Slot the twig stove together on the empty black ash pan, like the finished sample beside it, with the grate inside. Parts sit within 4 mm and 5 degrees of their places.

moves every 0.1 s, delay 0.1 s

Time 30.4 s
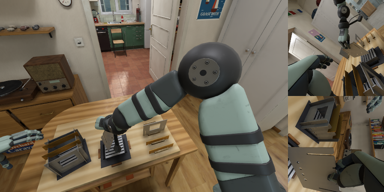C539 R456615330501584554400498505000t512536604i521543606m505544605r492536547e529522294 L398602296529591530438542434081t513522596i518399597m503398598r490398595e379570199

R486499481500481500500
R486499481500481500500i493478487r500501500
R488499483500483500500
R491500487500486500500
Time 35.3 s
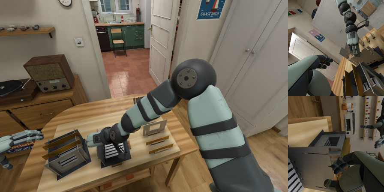C539 R447622320476583551406492468022t513522604i520557606m505557605r492534555e530531303 L398602296529591530438542434081t513522596i518399597m503398598r490398595e379571199

R508475511499507500500
R512485518499510500500
R516493526499514499500
R519497531499517499500
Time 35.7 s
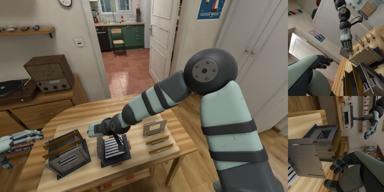C539 R451615327484584552402493482022t512522604i520557606m505557605r492534555e534526300 L398602296529591530438542434081t513522596i518399597m503398598r490398595e379571199

R521499534500518499500
R522499534500518499500
R521499533499518499500
R521499533499519499500
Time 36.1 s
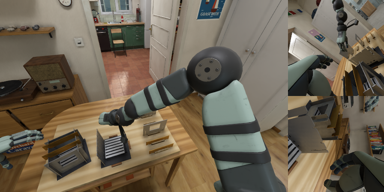C539 R460615342500584554401494509022t512522604i520557606m505557605r492534555e535525300 L398602296529591530438542434081t513522596i518399597m503398598r490398595e379571199

R521500534499519498500
R521499534499518498500
R521499534500518499500
R522499534500519499500e495509507
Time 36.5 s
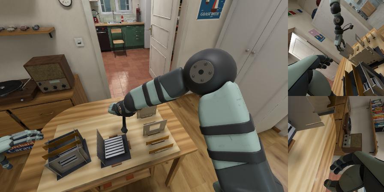C539 R469615357516585550407497536022t512522604i520557606m505557605r492534555e533527301 L398602296529591530438542434081t513522596i518399597m503398598r490398595e379571199

R522499534499518499500
R521499534499518499500
R522499535500518499500
R521499535500518498500
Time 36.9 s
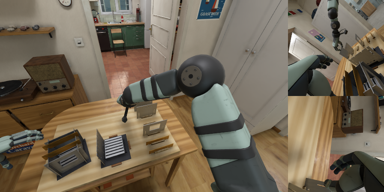C539 R479615372531585542420499560022t512522604i520557606m505557605r492534555e530532304 L398602296529591530438542434081t513522596i518399597m503398598r490398595e379571199

R521499535499519498500
R521499534499519499500
R522499535500518499500
R523499535500518499500
